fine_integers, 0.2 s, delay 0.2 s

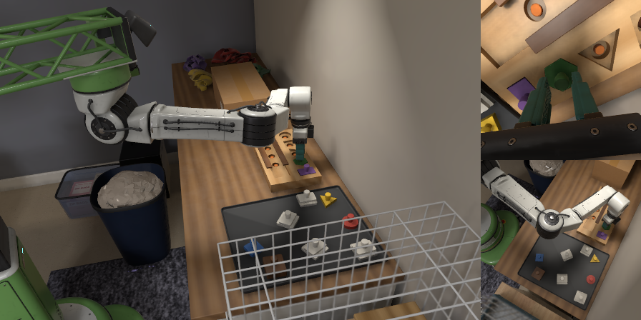R 927 -20 71, 1 -1 -100, 66 75 0, 30. Base. Camera 213 -928 852, 38 73 -57, 86 -50 -7
92705,-1961,7145,11092,29295,-92,3034,0,0,0

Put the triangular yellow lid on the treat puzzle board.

91192,-9039,10737,9659,29875,-96,3434,-4,0,0
